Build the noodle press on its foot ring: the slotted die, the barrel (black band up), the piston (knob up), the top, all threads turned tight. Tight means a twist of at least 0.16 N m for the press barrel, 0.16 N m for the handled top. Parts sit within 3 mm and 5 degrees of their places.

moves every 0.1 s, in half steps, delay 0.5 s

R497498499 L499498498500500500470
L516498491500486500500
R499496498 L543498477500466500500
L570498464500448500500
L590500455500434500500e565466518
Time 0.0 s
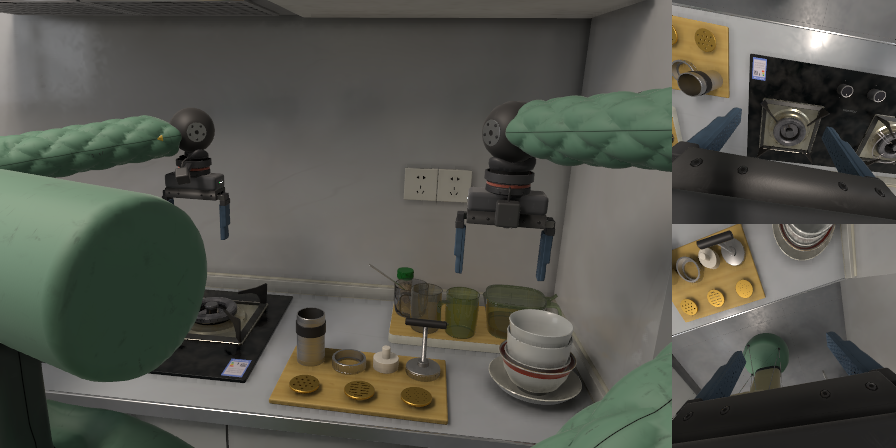C516 R564576443500600500597500477110e608512323 L430585516500600500403500523110e322549452

L600502452500426500500e573460516
R499498496 L600504452502424499500e577462517
L599510450499422498500e581466515
L596512453499424498500e582466513
L596518453500424500500e589468513
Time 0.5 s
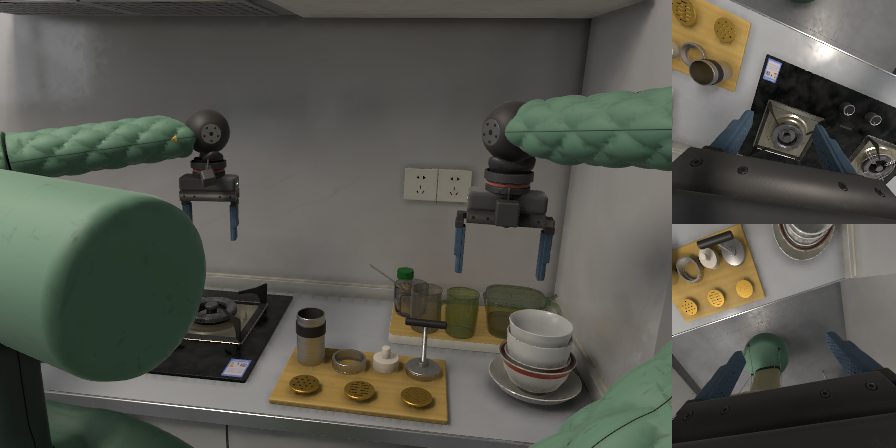C516 R564575443500600500597500477110e607512323 L440585512500600500400500495080e327547453

L594522454500424500500e588472511
L596528451501422497500e591472508
L590532455501424497500e590476506
L589542456500424500500e595480506
L587552458500424500500e599484505
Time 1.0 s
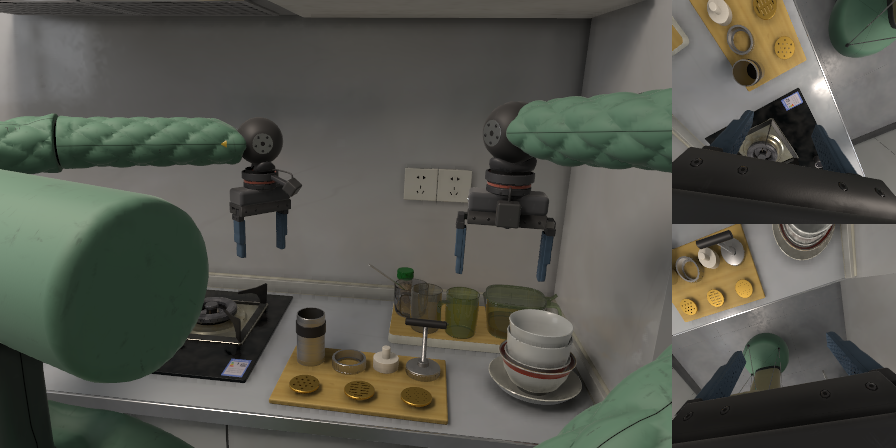C516 R564576442500600500597500477110e607512323 L467588499500600500427500432080e346535456

L580560461499424498500e594488503
L572568463501424497500e593492501
L561578467502424499500e589500502
L552586472500424500500e585506503
L540594480499424498500e581510503
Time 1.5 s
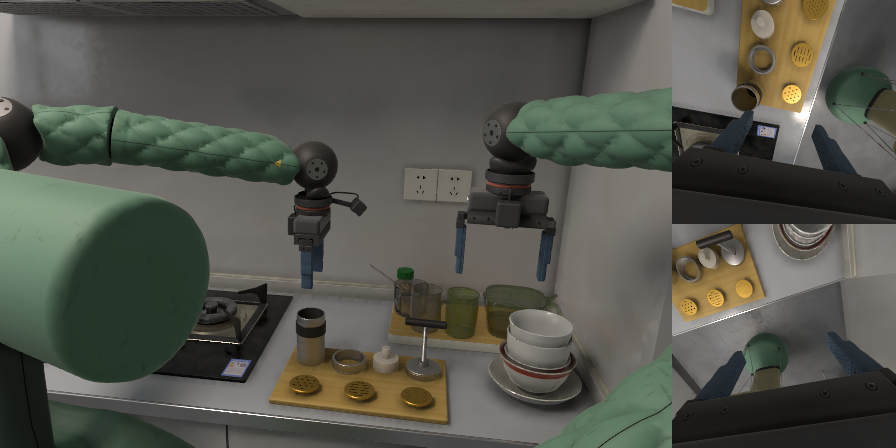C516 R564576442500600500597500477110e607511323 L493598488499600500488500401080e369526456

L529598486499426498500
L518588490502436499500
L508572493502448499500
L501554496502464499500
L499542496500480500500
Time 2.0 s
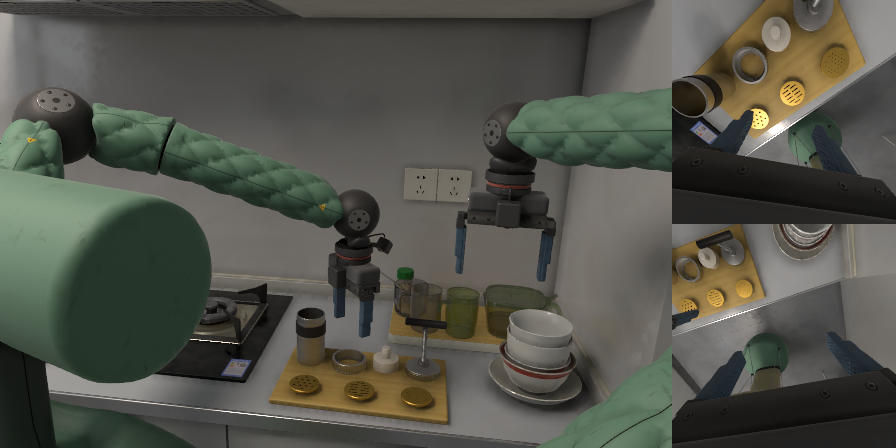C516 R564576442500600500597500477110e607511323 L511619479499600500556500417080e391522455

L497526499500492500500
hold
L497500499
hold
hold
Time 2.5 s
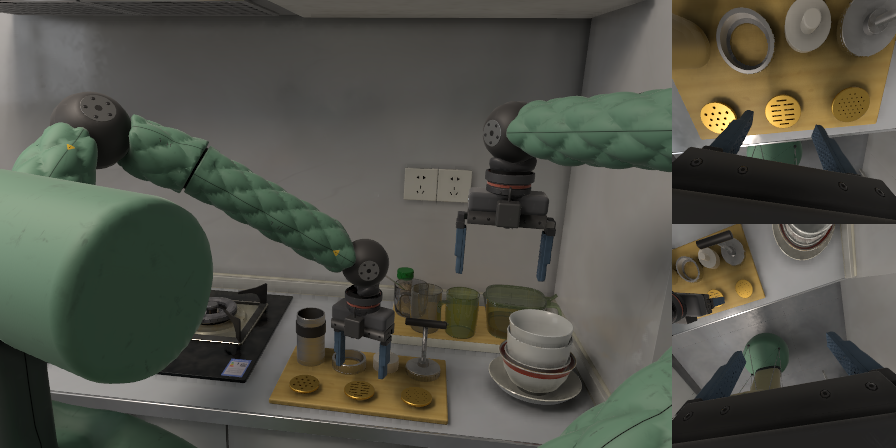C516 R564576442500600500597500477110e607511323 L514640478500600500588500452080e405523454

hold
L497496499
L495494497
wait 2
L497500499
L496520499
L495538497e520524515
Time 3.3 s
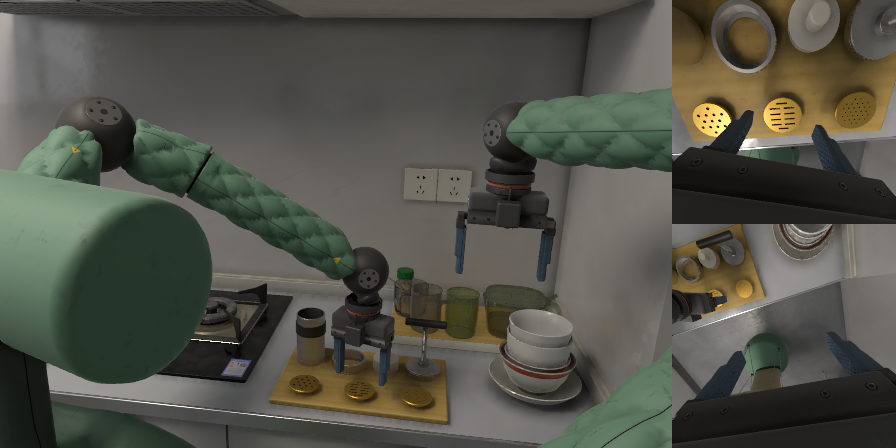C516 R564576442500600500597500477110e607511323 L515643478500600500589500454080e406525455

L495536497499500498500e519524513
L497518499499500498460e514520510
L497506499500500500460e511518509
L499498498502500499460
L499496498502500499460
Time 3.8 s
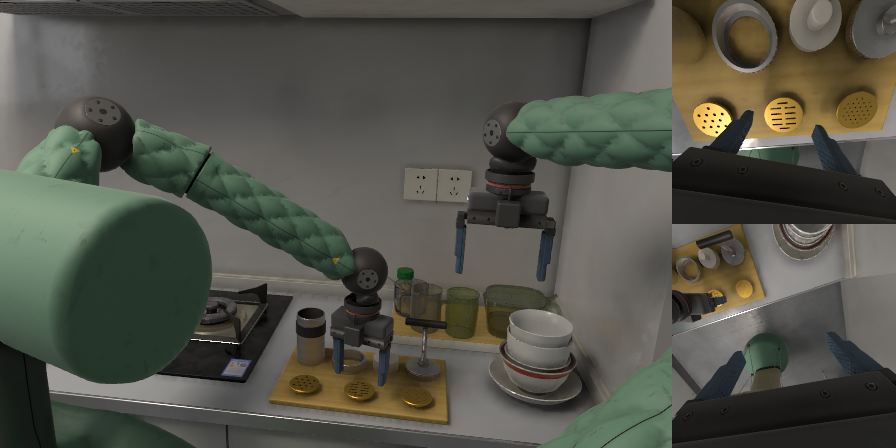C516 R564576442500600500597500477110e607511323 L514644478500600500589500454080e406525455

L497494499500498500490
L496476501500490500490
L496456508500478500490
L495446523500456500500
L490452541500438500500e497498499
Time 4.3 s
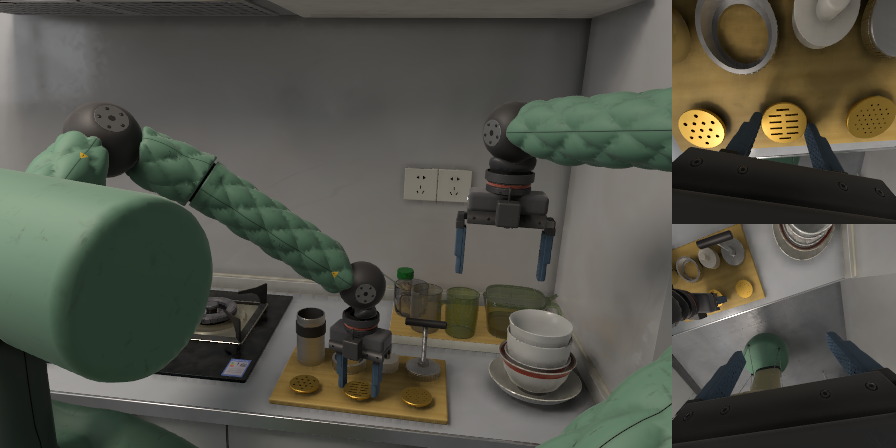C516 R564576442500600500597500477110e607511323 L514650477500600500589500454058e408527456

L487464557500430500500e490520516
L486478566500426500500e485540530
L485490570500426500500e494540527
L487496568500428500500e497544528
L490504558502434499500e495554535
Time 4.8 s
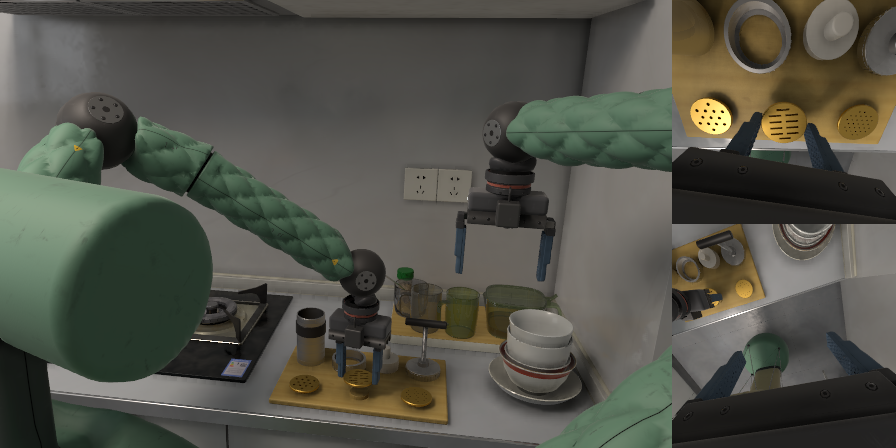C516 R564576442500600500597500477110e607511323 L513643480500600500595500470058e407522454

L489512548502442499500e497556535
L491522530500462500500
L496524512500482500500
L500514500
L499502496
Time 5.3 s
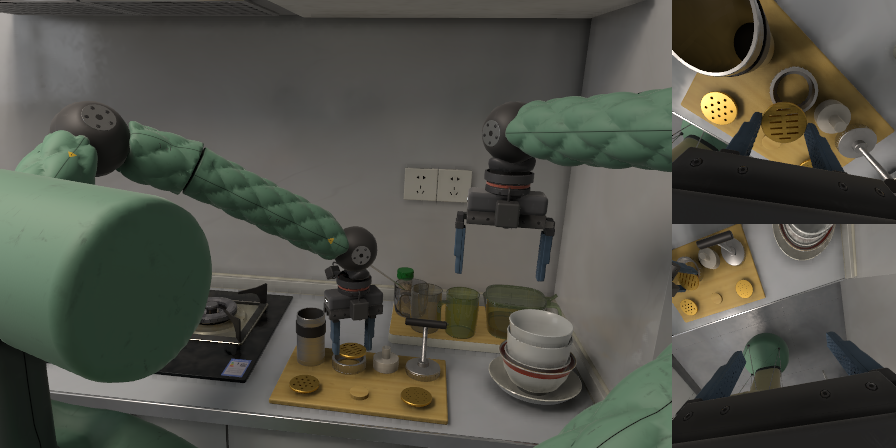C516 R564576443500600500597500477110e607511323 L510638497500600499594500535058e402528458

hold
hold
L499502498
L501508497
L501512497
